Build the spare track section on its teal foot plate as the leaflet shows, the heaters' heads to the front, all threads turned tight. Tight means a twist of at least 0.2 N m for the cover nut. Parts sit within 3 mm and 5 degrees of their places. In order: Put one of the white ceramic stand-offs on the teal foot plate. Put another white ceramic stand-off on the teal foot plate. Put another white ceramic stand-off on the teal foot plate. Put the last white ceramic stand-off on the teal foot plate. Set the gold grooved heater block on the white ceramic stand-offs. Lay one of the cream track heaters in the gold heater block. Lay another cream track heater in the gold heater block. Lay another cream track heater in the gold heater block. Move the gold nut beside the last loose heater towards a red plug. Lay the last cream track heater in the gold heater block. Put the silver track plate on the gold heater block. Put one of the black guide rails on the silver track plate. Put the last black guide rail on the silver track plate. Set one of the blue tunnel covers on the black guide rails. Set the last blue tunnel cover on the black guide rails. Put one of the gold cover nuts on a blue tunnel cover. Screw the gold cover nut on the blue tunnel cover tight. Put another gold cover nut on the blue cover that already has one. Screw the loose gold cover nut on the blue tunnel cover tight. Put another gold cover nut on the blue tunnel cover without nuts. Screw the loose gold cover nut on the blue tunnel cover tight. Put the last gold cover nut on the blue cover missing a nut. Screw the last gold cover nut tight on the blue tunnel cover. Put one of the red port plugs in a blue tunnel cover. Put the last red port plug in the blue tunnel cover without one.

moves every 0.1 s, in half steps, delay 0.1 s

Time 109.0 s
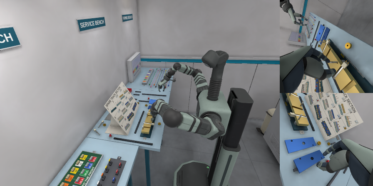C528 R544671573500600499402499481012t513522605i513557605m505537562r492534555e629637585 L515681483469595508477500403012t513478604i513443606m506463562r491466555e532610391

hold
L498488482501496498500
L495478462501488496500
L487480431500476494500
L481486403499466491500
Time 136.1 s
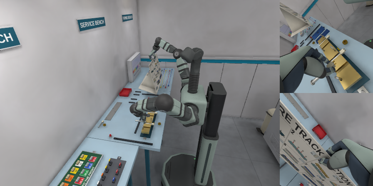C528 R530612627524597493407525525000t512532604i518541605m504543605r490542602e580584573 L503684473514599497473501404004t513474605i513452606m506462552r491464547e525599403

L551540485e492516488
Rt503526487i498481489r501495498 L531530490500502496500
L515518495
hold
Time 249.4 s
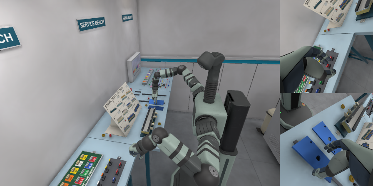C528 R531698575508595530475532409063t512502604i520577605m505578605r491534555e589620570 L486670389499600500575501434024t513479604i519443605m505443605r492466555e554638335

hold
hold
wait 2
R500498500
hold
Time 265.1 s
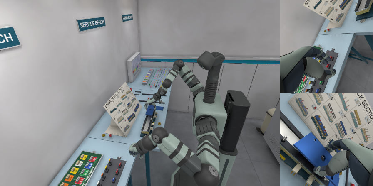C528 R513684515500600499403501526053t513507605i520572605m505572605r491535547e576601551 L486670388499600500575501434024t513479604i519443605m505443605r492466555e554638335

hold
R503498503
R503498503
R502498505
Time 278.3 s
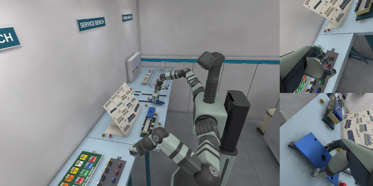C528 R531704578499600500443499418066t513500605i520579605m505579605r492534555e602630577 L486670389499600500575501434024t513479604i519443605m505443605r492466555e554638336

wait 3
R501498498
hold
hold
R503500499
Rt500501500i500499500m500498500
Rt500505500i500496500m500495500
Ri500496500m500495500
R503498499t500505500i500496500m500495500
Rt500504500i500496500m500495500
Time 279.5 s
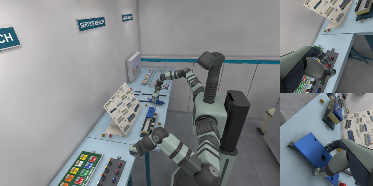C528 R531704578499600500443499418058t513504605i520575605m505574605r492534555e602630577 L486670389499600500575501434024t513479604i519443605m505443605r492466555e554638336

Rt500499500i500495500m500495500
Rt500499500m500500499
Rt500509500i500498500m500497499
Rt501519499i499496500m500494499r500500498
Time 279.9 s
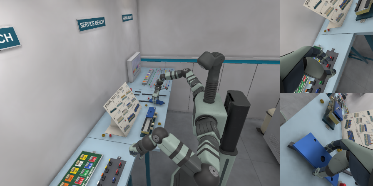C528 R531704578499600500443499418056t513503604i520571605m505572605r492534555e602630577 L486670389499600500575501434024t513479604i519443605m505443605r492466555e554638336

Rt501525498i499492500m500490499
Ri499490499r500500497
Rt501522497i499488499m500487498
Rr500500498
Rr500500498
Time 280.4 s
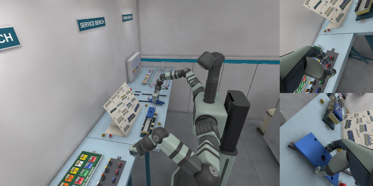C528 R531704578499600500443499418053t513507605i520572605m505572605r492534552e602630577 L486670389499600500575501434024t513479604i519443605m505443605r492466555e554638336

R503496499
R503486499t501523497i499489499r500500498
R503470499
R501452496501502498500r500501498
R499438491
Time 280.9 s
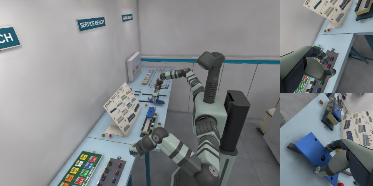C528 R531700578500600500443499418052t513506605i520572605m505572605r492534549e603627576 L486670389499600500575501434024t513479604i519443605m505443605r492466555e554638336

R490438469500508500500
R482446444500514500500
R478458428500518500500r500501499
R475468418500522500500e509508504
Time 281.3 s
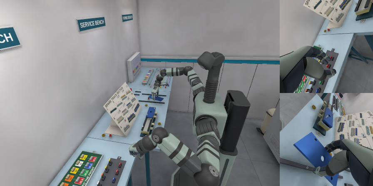C528 R529689571500600500438500422052t513506605i520572605m505572605r492535548e605625576 L486670389499600500575501434024t513479604i519443605m505443605r492466555e554638336

R472470415500522500500
R472470415499522502500
R472470415499524502500
R473474413500524500500
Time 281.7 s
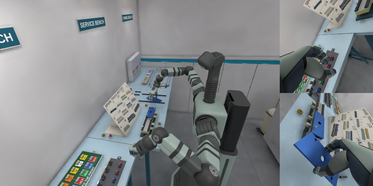C528 R522682553500600500426500433052t513506605i520572605m505572605r492536547e606624576 L486670389499600500575501434024t513479604i519443605m505443605r492466555e554638336

R474478411500526500500
R475482412499528502500
R476486410497532501500
R476490410497534501500
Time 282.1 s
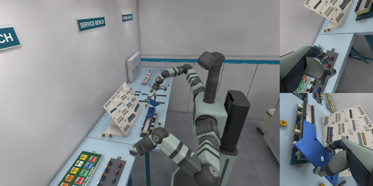C528 R516678534500600501414500449052t513506605i520572605m505572605r492536547e600618572 L486670389499600500575501434024t513479604i519443605m505443605r492466555e554638336

R479494409500536500500
R481500409500538500500e424454441
R481504408500540500500e418456429
R481504408497540501500
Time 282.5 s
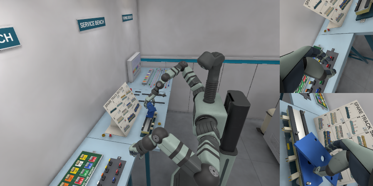C528 R511677514500600501404501474052t513506605i520572605m505572605r492536547e586608562 L486670388499600500575501434024t513479604i519443605m505443605r492466555e554638336

R481504409497540501500
R481506409500542500500
R482508410500542500500
R485510415497538501500
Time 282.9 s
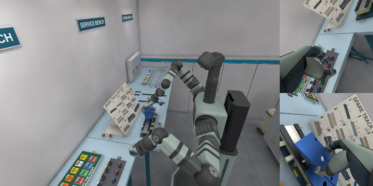C528 R506678494501600501400501504052t513506605i520572605m505572605r492536547e568598539 L486670388499600500575501434024t513479604i519443605m505443605r492466555e554638336

R491518439497528501500
R496524466500516500500
R500516489500506500500
hold
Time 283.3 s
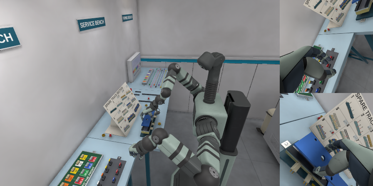C528 R503683479501600500403501526052t513506605i520572605m505571605r492536547e559598518 L486670388499600500575501434024t513479604i519443605m505443605r492466555e554638336

hold
Ri500490500m499488498
R502498501
R502504501503502499500
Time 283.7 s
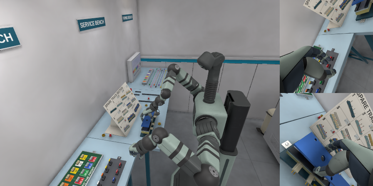C528 R503683480501600500403501526053t513506605i520572605m505572605r492536547e559598518 L486670388499600500575501434024t513479604i519443605m505443605r492466555e554638336

R503512503504502500500
R503512503504500500500
R504510501
R504504501
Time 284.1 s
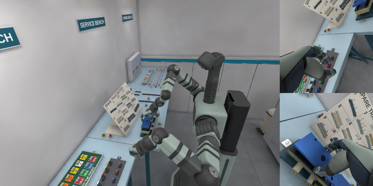C528 R503685480501600503404501526053t513506605i520572606m505572605r492536547e557599516 L486670388499600500575501434024t513479604i519443605m505443605r492466555e554638336

R504500501
hold
hold
hold
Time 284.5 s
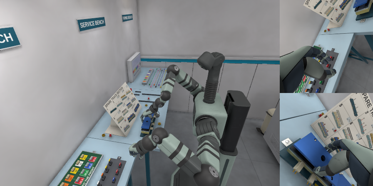C528 R503686480501600503404500526053t513506605i520572606m505572605r492536547e557599516 L486670388499600500575501434024t513479604i519443605m505443605r492466555e554638336

hold
R503498503
hold
hold
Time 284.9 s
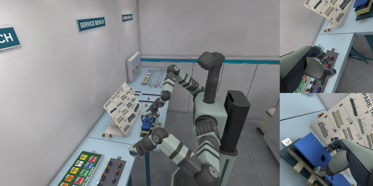C528 R503686480501600503404500526053t513506605i520572606m505572605r492536547e557599516 L486670388499600500575501434024t513479604i519443605m505443605r492466555e554638336

hold
R504504501497500501500
R504510501495498502500e491514514
R504514501
R503512503
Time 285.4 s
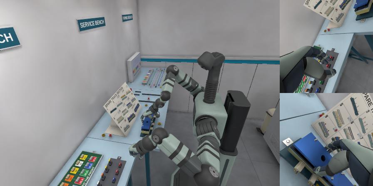C528 R504689480500600501403500525053t513506605i520572606m505572605r492536547e556601518 L486670388499600500575501434024t513479604i519443605m505443605r492466555e554638336

R502510501t500523497
R502508501
R502504501
R504502501
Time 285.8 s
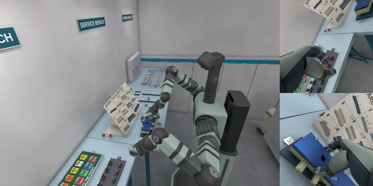C528 R503690480500600501403500525052t512507605i520572606m505572605r492536547e555602518 L486670388499600500575501434024t513479604i519443605m505443605r492466555e554638336

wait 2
Rt500511499i500495500m500494499
Rt500499500i500499500m500499500
Ri500501500m500501500
hold
Rt499500500i500501500m500501500
Rt500499500i500501500m500501500
Rt500495500i500505500m500505500
Rt500494500i500507500m500507500r500499504
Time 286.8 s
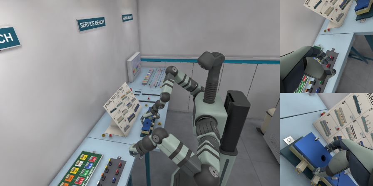C528 R504691480500600501403500525057t512504605i520574606m505574605r492536547e555602518 L486670388499600500575501434024t513479604i519443605m505443605r492466555e554638336

Ri500505500m500505500
Rr500499505
R502490501t501500500r500499504
R502472501r500499504
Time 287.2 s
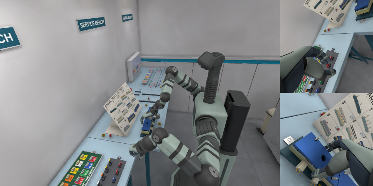C528 R504691480501600501403500525069t512498604i520580606m505580605r492534552e555602518 L486670388499600500575501434024t513479604i519443605m505443605r492466555e554638336

R503458503
R503456503
R504466501
R502484501
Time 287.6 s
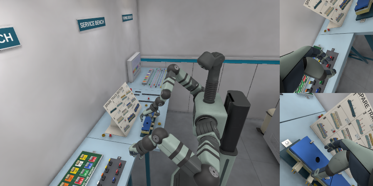C528 R504683480500600501403500525069t513499605i520580606m505580605r492534555e559597519 L486670388499600500575501434024t513479604i519443605m505443605r492466555e554638336

R502496501
hold
hold
R504478508499498502500t500503500i500498500m500497500
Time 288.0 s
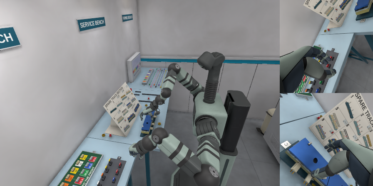C528 R503682480500600501403500525069t513499605i520580606m505580605r492534555e559597519 L486670388499600500575501434024t513479604i519443605m505443605r492466555e554638336

R503462520499494502500t500507500i500494500m500493500
R505474560500482500500t500510500i500491500m500490500
R508496599500468500500t500511500i500490500m501489500
R507510624500458500500t500510500i500490500m501493500e557542650
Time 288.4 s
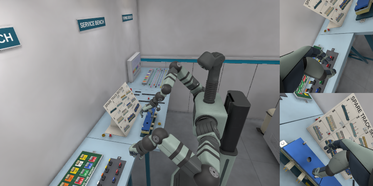C528 R504677486500600501402500519056t513505605i520574606m505573605r492534555e564595527 L486670388499600500575501434024t513479604i519443605m505443605r492466555e554638336

R508514631500456500500t500503500i500496500m500495500e569560647
R510516632500454500500t500503500i500496500m500496500
R509516629500454500500t500501500m500498500
R505514630500458500500t500509499i499494499m500496499r500500499
